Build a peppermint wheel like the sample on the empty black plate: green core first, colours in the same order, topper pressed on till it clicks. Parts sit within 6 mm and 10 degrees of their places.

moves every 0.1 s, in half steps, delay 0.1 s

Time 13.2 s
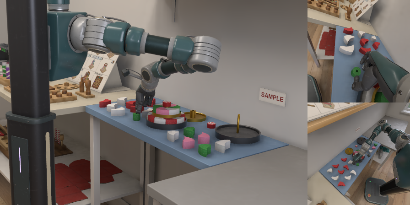C514 R486619681480598499493500600026t516518607i517576608m506543575r490540567l478539559e540544592

R496524499t500503500i500497500
R496518499t500505500i500495500
R497510500i500495500
Ri500495500
R499502499i500495500
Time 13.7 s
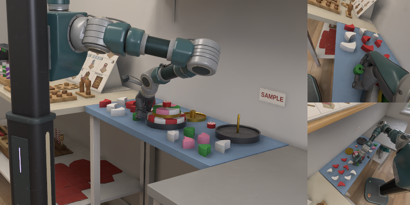C514 R486624681480598499493500600020t517522607i517571608m506543574r490540567l478539559e539547593

Ri500495500
Rt500503500i500498500
Rt501504500i500501500
Rt500501499i500498499r500500499
Rt501504498i501494498m500500498r500500498l501500499
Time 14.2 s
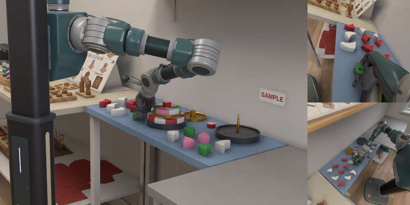C514 R486624681480598499493500600016t517525607i517568608m506543574r490540567l478539559e539547593

Rt501507497i502490496m500500497r500500497l501501497
Rt501508497i502490496m500500497r500500497
Rt500508498i501491497m500500497r500500497l501500497
Rt500504498i501494498m500500497r500500497l500500498
R496502499t500504499m500500497r500500497l500500498
